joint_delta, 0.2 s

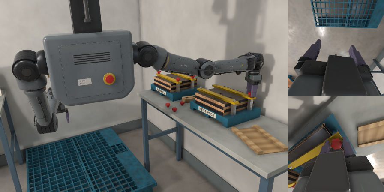R joints 7 66 84 30 -16 -96 33, 93 -926 1016, 0 0 -100, -97 25 0, 43. L joints 16 -1 -5 86 3 -102 2, 525 214 848, 0 0 -100, 0 -100 0, 94. Torso joints 484. Base. Camera -973 68 1501, 90 -27 -34, -30 -95 -5

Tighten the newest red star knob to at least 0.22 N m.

R478531525445386524333500 L500500500499500501500500 B500500500
